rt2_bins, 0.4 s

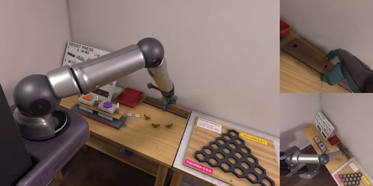R 686 -227 14, 0 -1 -100, 100 -5 0, 50, tips 15 21 124, 24 86 126, 6 86 125, -10 40 58, -21 40 52. Base. Camera -204 -398 700, 77 30 -56, 41 -91 8

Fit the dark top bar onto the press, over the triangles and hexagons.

0 128 128 149 128 128 128 161 128 128 128 128 128 128 128 128 128 128 129 127 128 129 127 128 128 128
